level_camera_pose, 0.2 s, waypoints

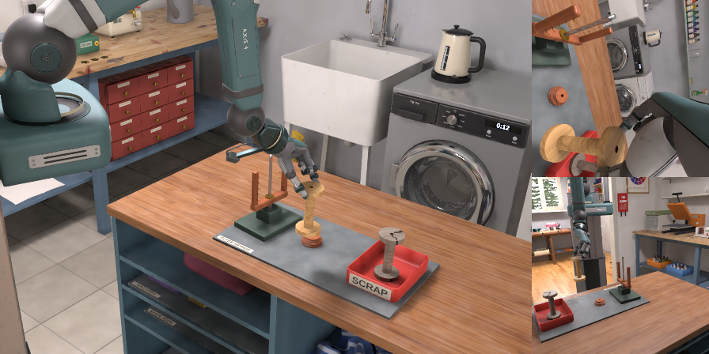R 117 641 1244, 50 83 -24, 44 0 90, 33, tips 15 12 124, 16 78 125, 6 44 66. Camera 867, 1 45 89, 100 -3 0
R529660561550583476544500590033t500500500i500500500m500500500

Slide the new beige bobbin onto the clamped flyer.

R529636562550583475545500589020t501519497i502480496m500500498
